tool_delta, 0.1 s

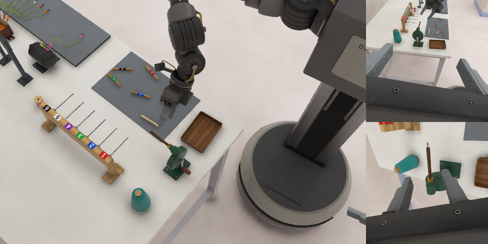R -35 1081 565, -33 83 -46, 40 56 72, 50. L 420 872 267, -77 37 53, 61 16 78, 110. Camera 1286, 1 89 45, 100 -1 0

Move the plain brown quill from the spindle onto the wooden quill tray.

R498502519496503513500 L500501500
